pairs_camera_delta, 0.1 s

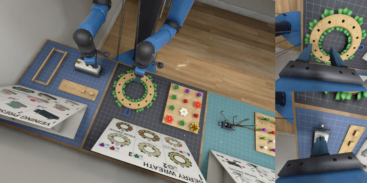R -248 -150 755, -8 34 94, 5 94 -33, 3. L 11 -94 737, -9 33 94, -30 89 -35, 60. Base. Camera 758, 9 -33 -94

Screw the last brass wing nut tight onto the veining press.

R: position x=+0 y=+0 z=+2 rotation rx=-1.6 ry=+7.8 rz=+21.6 grip=-3 | L: position x=+0 y=+0 z=+0 | base forward=+0 left=+0 turn_left=+0.0
